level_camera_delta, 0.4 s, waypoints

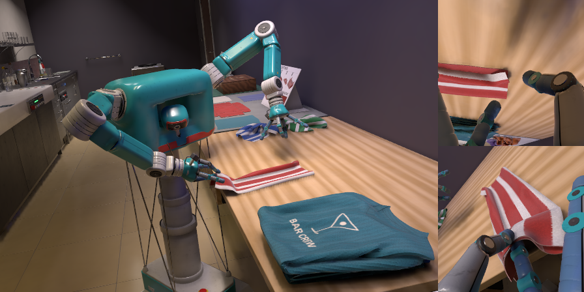R -61 485 1297, 91 33 25, -32 94 -8, 0, tips 0 -4 125, 83 0 119, 0 7 128, -76 0 122. L 223 450 1567, 13 90 -41, 35 34 87, 39, tips 0 26 123, 96 0 108, 0 -26 123, -96 0 108. Base. Camera 1357, -3 29 96, 99 11 0

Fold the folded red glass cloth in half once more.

R514462504493498528500t500533471i502500499m500449451 L500500500501500501499t500499500i500500500m500500500r500500500 B500500500
